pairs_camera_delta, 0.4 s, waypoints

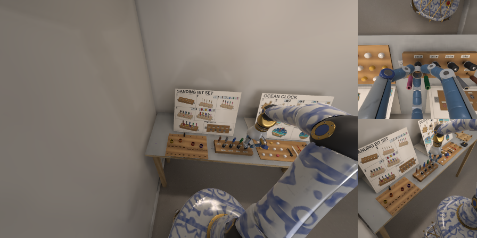R 410 151 701, 0 71 70, -81 -41 41, 17, tips 0 -16 147, 14 9 146, -16 8 146. Base. Camera 1541, 0 -69 -72

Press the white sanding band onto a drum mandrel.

position x=-1 y=+7 z=+8 rotation rx=-0.1 ry=+0.1 rz=+0.1 grip=-15 thumb thumb_x=+0 thumb_y=+5 thumb_z=-2 index index_x=-7 index_y=-3 index_z=-3 middle middle_x=+7 middle_y=-3 middle_z=-3 | base forward=+0 left=+0 turn_left=+0.0
